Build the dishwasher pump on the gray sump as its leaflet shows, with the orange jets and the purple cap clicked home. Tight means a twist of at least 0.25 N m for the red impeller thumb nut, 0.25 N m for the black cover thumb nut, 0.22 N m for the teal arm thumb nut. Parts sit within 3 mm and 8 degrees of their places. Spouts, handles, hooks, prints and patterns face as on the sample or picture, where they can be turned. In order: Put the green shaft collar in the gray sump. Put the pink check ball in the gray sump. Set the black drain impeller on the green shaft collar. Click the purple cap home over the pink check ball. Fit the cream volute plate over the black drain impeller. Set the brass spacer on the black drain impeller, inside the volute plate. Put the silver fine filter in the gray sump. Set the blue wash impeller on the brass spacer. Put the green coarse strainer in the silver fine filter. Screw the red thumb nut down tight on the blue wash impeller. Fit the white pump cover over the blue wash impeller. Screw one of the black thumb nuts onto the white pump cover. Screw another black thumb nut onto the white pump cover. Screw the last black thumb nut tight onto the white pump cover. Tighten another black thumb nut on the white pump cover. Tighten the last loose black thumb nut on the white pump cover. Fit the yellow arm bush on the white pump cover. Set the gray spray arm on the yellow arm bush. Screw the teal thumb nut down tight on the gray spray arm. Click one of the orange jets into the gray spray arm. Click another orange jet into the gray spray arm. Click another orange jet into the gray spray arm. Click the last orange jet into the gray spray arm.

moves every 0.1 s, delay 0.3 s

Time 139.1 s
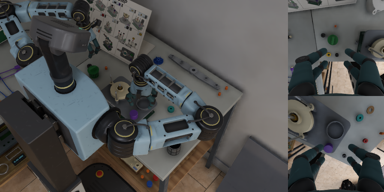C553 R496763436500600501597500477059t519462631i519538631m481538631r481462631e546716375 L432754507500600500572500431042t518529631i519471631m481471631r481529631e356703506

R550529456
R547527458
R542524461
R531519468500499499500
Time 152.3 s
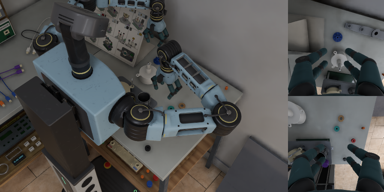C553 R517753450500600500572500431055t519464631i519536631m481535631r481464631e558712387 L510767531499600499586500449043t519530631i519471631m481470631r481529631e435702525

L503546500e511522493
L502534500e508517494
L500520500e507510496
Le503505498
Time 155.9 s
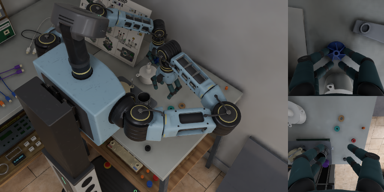C553 R517753450500600500572500431055t519464631i519536631m481535631r481464631e558712387 L512800532500600500586500449033t519525631i519476631m481488627r481512628e442718521

L498490499
L499479499
L499461499500499500500
L498448499
L496438496
L494432494500499500500
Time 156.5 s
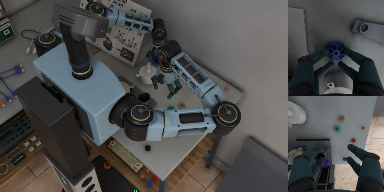C553 R517753450499600500572500431055t519464631i519536631m481535631r481464631e558712387 L512797532500600500586500449033t519525631i519476631m481488628r481512628e440715522

L493429491500498500500
L491430488500497500500
L484440479500494501500
L476452467500491501500
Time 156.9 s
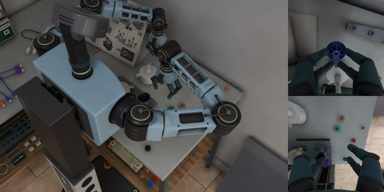C553 R517753450499600500572500431055t519464631i519536631m481535631r481464631e558712387 L512778531500600500587500450033t519525631i519476631m481488628r481512628e436705525

L467468455499488501500e473477507
L461480448499486501500
L460489447499486501500
L463494450499487501500
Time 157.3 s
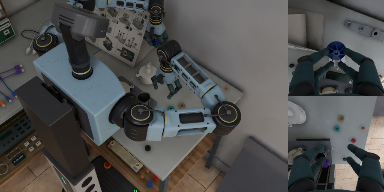C553 R517753450499600500572500431055t519464631i519536631m481535631r481464631e558712387 L507759524501600501590500456033t519525631i519476631m481488628r481512628e429696527

L470496460499489501500
L478497470499492501500
L486498482
hold
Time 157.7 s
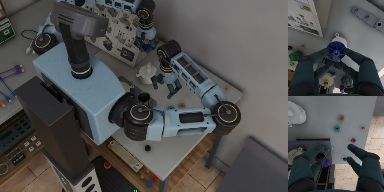C553 R517753450499600500572500431055t519464631i519536631m481535631r481464631e558712387 L495755509501600501595500470033t519525631i519476631m481488628r481512628e421692528

hold
hold
hold
B499500500
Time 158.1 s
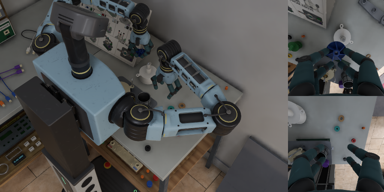C553 R517753450499600500572500431055t519464631i519536631m481535631r481464631e558712387 L491755503500600500597500475033t519525631i519476631m481488628r481512628e419691529

B492498500
B478495501
B463491501
B451488501
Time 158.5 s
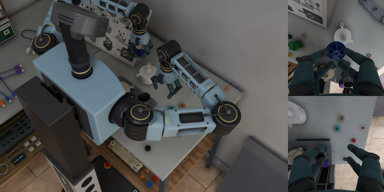C553 R517754450499600500572500431055t519464631i519536631m481535631r481464631e558712386 L490755503499600500597500475033t519525631i519476631m481488628r481512628e419691528

L497497494501499499500 B444486501
B443486502
B449487502
B460490501
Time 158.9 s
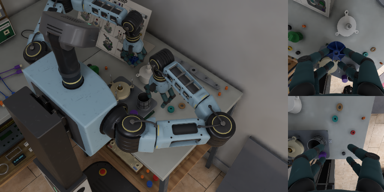C553 R508753436500600500572500431055t519464631i519536631m481535631r481464631e551712375 L482755489500600500597500475033t519525631i519476631m481488628r481512628e412691517

B474493501
L501501503
hold
hold
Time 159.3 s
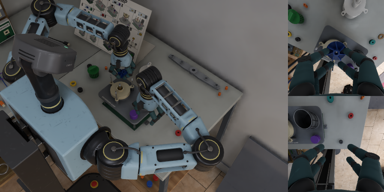C553 R498753417500600500573500431055t519464631i519536631m481535631r481464631e539712355 L471755470500600500597500477033t519525631i519476631m481488628r481512628e400692496

hold
hold
hold
hold
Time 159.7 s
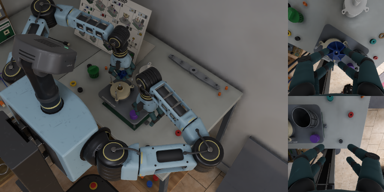C553 R499754418499600500573500431055t519464631i519536631m481535631r481464631e540712355 L472755471500600500597500477033t519525631i519476631m481488628r481512628e399692496

hold
hold
hold
hold
